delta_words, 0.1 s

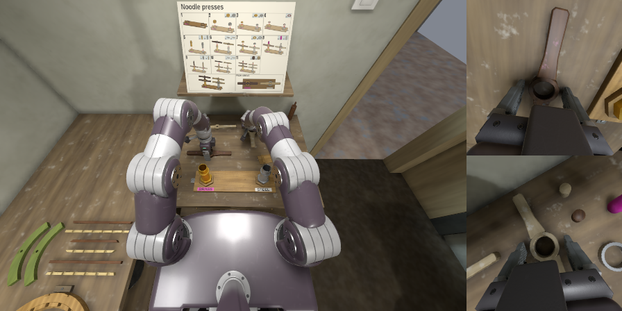R 114 733 664, 17 86 48, 94 0 -33, 77. L -137 736 497, 0 100 0, -1 0 -100, 77. Base. Head 0 57. Camera 753, 0 84 54, 100 0 0

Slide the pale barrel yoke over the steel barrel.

R right 0 tipaway 0 L right 0 close 31 B500500500 E499500
